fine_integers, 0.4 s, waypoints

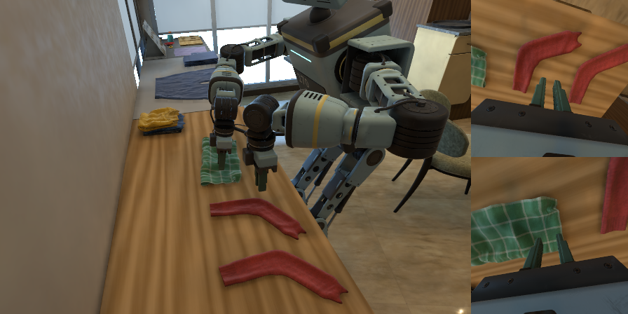R 489 138 869, 14 0 -99, 12 99 1, 28. L 424 386 952, 0 1 -100, 0 100 1, 16. Base. Camera 618 974 1445, -18 -82 -55, -97 24 -4
48906,13819,86863,1774,30002,64,2760,42397,38595,95225,34,31377,111,1553,0,0,0

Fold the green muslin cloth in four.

49398,14438,81457,2263,30822,106,2760,42391,38606,95219,24,31379,109,1553,-4,4,0
